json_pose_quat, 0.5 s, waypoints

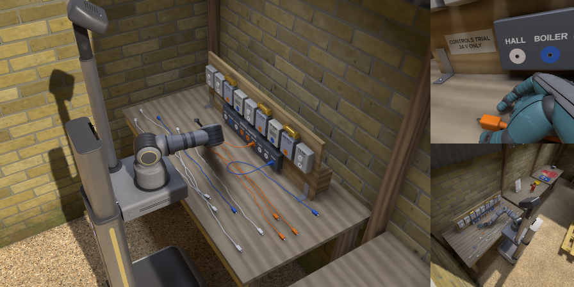R 508 345 16, 2 82 -58, 100 -2 0, 21, tips 13 15 105, 13 61 105, 5 37 62. Base. Camera -296 -1196 1318, 37 68 -63, 87 -49 -1
{"arm": {"position": [0.508, 0.345, 0.016], "rotation": [0.322, -0.636, -0.620, -0.329], "gripper": 0.021, "thumb": [0.013, 0.015, 0.105], "index": [0.013, 0.061, 0.105], "middle": [0.005, 0.037, 0.062]}, "base": [0.000, 0.000, 0.000]}

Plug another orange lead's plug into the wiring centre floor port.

{"arm": {"position": [0.508, 0.347, 0.011], "rotation": [0.320, -0.640, -0.615, -0.331], "gripper": 0.009, "thumb": [0.013, 0.024, 0.105], "index": [0.013, 0.053, 0.105]}}
